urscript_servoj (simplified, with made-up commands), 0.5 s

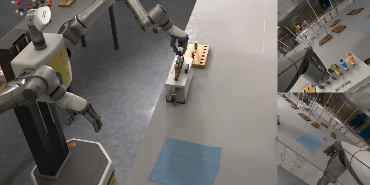R joints 99 107 -72 90 -76 79 -172, 520 -499 303, 0 0 -100, 100 0 0, 104, tips 9 -10 133, 25 112 135, 7 113 135, -11 113 131. L joints 122 57 -111 97 90 -54 66, 749 176 214, 0 0 -100, -100 0 0, 1, tips 16 -37 134, 17 -61 135, 7 -48 68, -11 -46 60. Torso joints 642. Base. Camera 1076 -1348 1184, -28 74 -61, 95 28 -9
right: servoj([1.7352, 1.8664, -1.2598, 1.5696, -1.3307, 1.3818, -3.0015])
right: rq_move(0)
right: set_thumb([0.009, -0.010, 0.133])
right: set_index([0.025, 0.112, 0.135])
right: set_middle([0.007, 0.113, 0.135])
right: set_ring([-0.011, 0.113, 0.131])
left: servoj([2.1250, 0.9969, -1.9440, 1.6863, 1.5626, -0.9351, 1.1531])
left: rq_move(252)
left: set_thumb([0.016, -0.037, 0.134])
left: set_index([0.017, -0.061, 0.135])
left: set_middle([0.007, -0.048, 0.068])
left: set_ring([-0.011, -0.046, 0.060])
set_torso([0.642])
set_base([0.000, 0.000, 0.0000])

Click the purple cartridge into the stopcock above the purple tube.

left: servoj([2.1081, 0.9931, -1.9485, 1.6974, 1.5351, -0.9215, 1.1779])
left: rq_move(255)
left: set_thumb([0.021, -0.073, 0.116])
left: set_index([0.025, -0.026, 0.115])
left: set_ring([-0.011, -0.045, 0.061])
